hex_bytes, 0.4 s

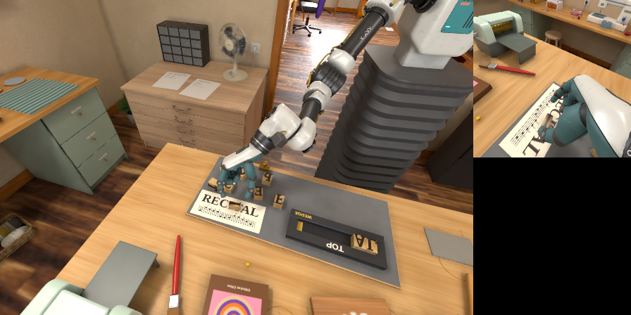R 7 483 350, -3 88 -48, -100 -2 4, 31, tips 15 15 124, 15 78 125, 7 44 74, -10 40 66, -21 39 60. Base. Camera 559, 2 70 71, 100 -2 0

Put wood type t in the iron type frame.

7AA7F485C7709CA924ABD800800800800800800800800800800800800800800800800800800
